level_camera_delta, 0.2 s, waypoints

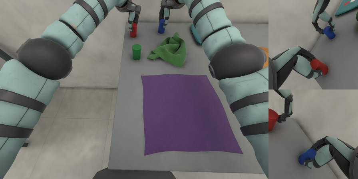R 144 266 551, -2 100 8, -19 -8 98, 34, tips 13 13 105, 18 60 106, 4 59 106. L -4 265 513, 3 100 8, -39 9 -92, 33, tips 13 -14 105, 18 -60 106, 4 -60 106. Base. Head 0 35. Camera 314, 0 86 51, 100 0 0

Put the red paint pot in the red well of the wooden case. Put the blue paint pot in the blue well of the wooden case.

R500500500500500500484t499500500i500494500m500500499 L500500500500500500483t501485497i500507498m500502499 B500500500 E501500
